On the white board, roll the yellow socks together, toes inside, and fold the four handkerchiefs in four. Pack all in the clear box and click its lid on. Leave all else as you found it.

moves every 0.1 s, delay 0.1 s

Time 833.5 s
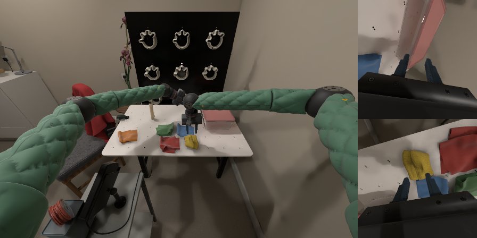C537 R520631400507600500400507500040e629549348 L525618459589545496546412513040e399567362 E502536

L511518497499505489500e531517506
L511517499499504488500e533518505
L510513502500502487500e534517506
L509511504502501487500e533517504
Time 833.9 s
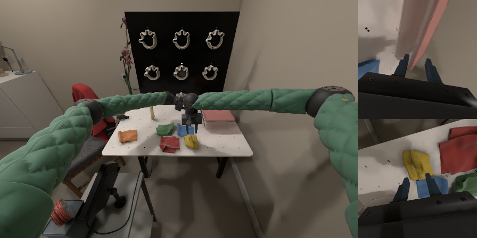C537 R520632400507600500400507500040e629549348 L529625459594532491533406512040e407571364 E502536

L507509506503499487500e532518504
L506507507504498487500e532518504
L504505509504497488500e532517503
L503503509505496489500e531516503
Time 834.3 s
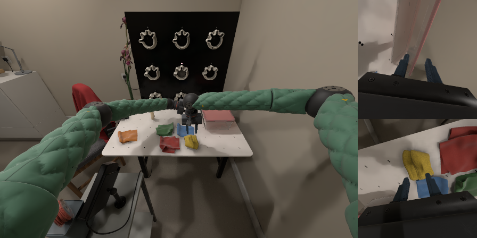C537 R520631400507600500400507500040e629549348 L532629462599513493513401507040e415575365 E502536

L502501509505496491500e528515501
R499499499 L501500507504496493500e526515502
L500499506504497494500e525515501
L499499504503498495500e524512500
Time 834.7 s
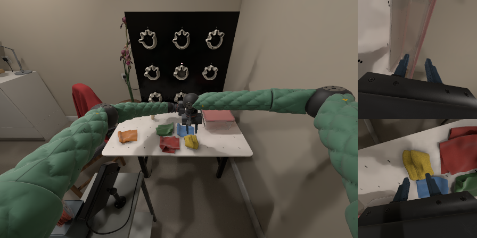C537 R520631400507600500400507500040e629549348 L533630466600503498503400502040e419577365 E502536

L500499502e521512499
L500498500500499499500e517512500
Le516511500
hold
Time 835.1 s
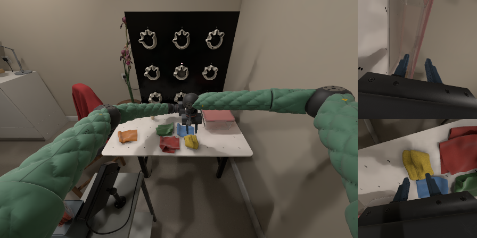C537 R520631400507600500400507500040e629549348 L533630467600500500500400500040e420577365 E502536

L499499498
L500499498500500500496
L503497498
L507496498500499500496
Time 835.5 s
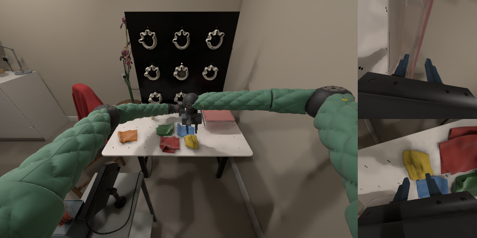C537 R520632400507600500400507500040e629549348 L533630467600500500500400500036e420578365 E502536

L511495497
L514494497500499500496
L514493497
L513495498501499500500
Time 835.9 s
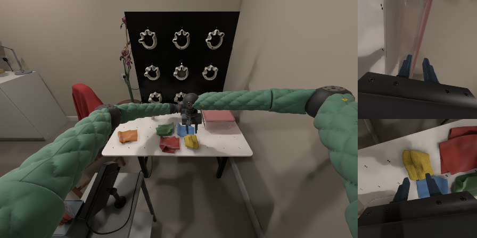C537 R520632400507600500400507500040e629549348 L538629467600500501500400500028e422577365 E502536

L510496498
L508498498
L505498499
L504499499
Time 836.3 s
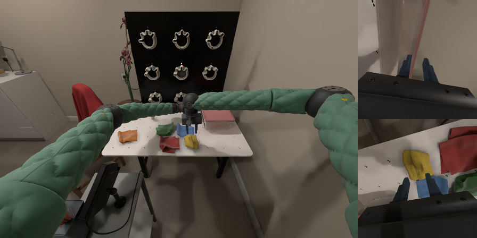C537 R520632400507600500400507500040e628549348 L542628467600500502500400500028e425578366 E502536

hold
hold
hold
L500498498
L502498498
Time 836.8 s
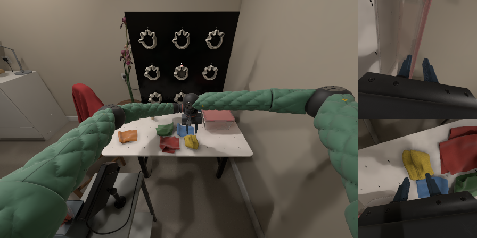C537 R520632400507600500400507500040e628549348 L543628467600500502500400500028e425578366 E502536

L503498498
L502498499
L501497499
L500496498500500500497
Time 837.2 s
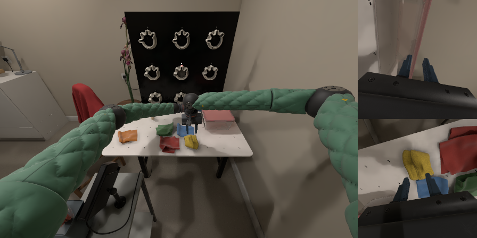C537 R520632400507600500400507500040e628549348 L544628467600500502500400500028e426578366 E502536

L499495498
L498494498
L498494498500500500496
L499495499
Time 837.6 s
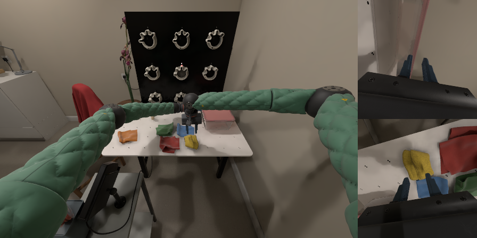C537 R520632400507600500400507500040e628549348 L544627467600500502500400500024e425577366 E502536

L499496499
hold
hold
hold
L495498499500500500504
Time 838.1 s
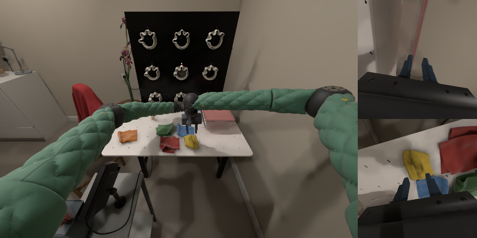C537 R520632400507600500400507500040e628549348 L544626467600500502500400500024e425576366 E502536

L491497499500500501507
L491490498500500506500
L494482498500499512503e503468506
L497476498500499516500e506456507
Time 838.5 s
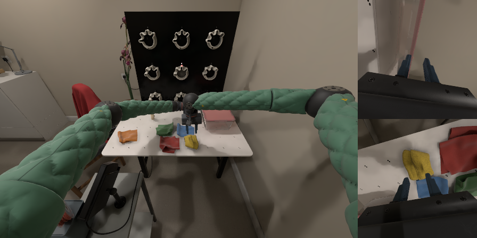C537 R520632400507600500400507500040e629549348 L542623466600508502508400500034e421568367 E502536

L497478498500500516500
L498486499500500510500
hold
L499500499500500501500
